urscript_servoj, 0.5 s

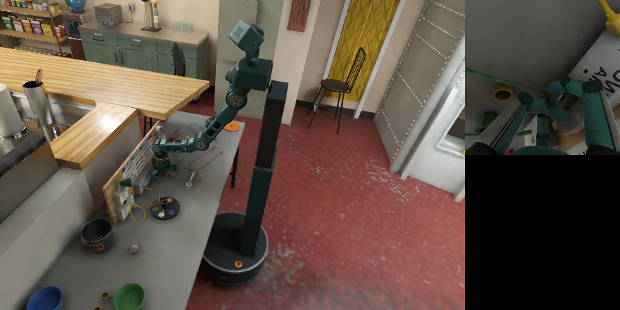R joints -8 24 59 2 -102 8, 517 62 32, 35 0 -94, 94 2 35, 27, tips 0 29 107, 16 9 137, -15 9 137. Torso joints 754. Base. Camera -126 1289 1269, 12 -78 -61, -97 -21 8
servoj([-0.1471, 0.4193, 1.0221, 0.0419, -1.7764, 0.1332])
rq_move(209)
set_thumb([0.000, 0.029, 0.107])
set_index([0.016, 0.009, 0.137])
set_middle([-0.015, 0.009, 0.137])
set_torso([0.754])
set_base([0.000, 0.000, 0.0000])

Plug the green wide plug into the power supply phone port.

servoj([-0.1460, 0.4358, 0.9929, 0.0415, -1.7637, 0.1315])
rq_move(235)
set_index([-0.006, -0.003, 0.118])
set_middle([0.005, -0.003, 0.118])
